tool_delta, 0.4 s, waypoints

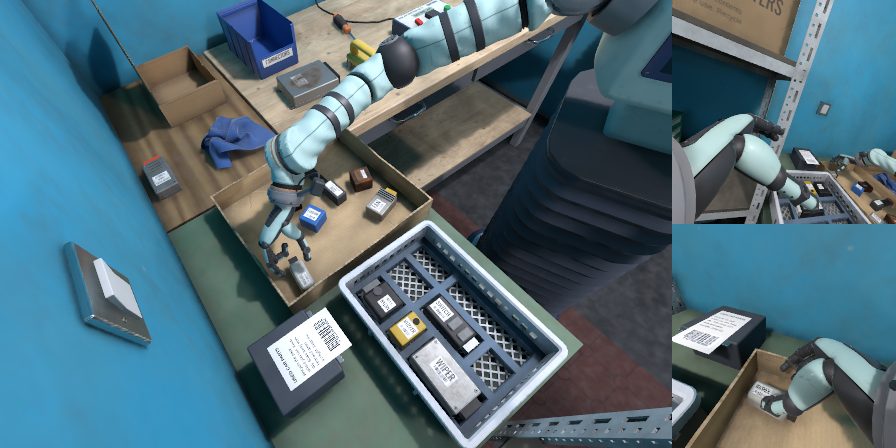R -119 556 268, 37 80 -47, -84 8 -53, 26, tips 13 12 105, 13 66 105, 6 36 62. L 393 320 54, -69 37 62, 71 18 68, 81, tips 13 10 103, 18 -89 104, 3 -89 105. Base. Camera 1525, -6 84 53, 100 7 0

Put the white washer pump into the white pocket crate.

R483501532505499495500t500500500i500500500m500500500 L500500500500500500500 B500500500
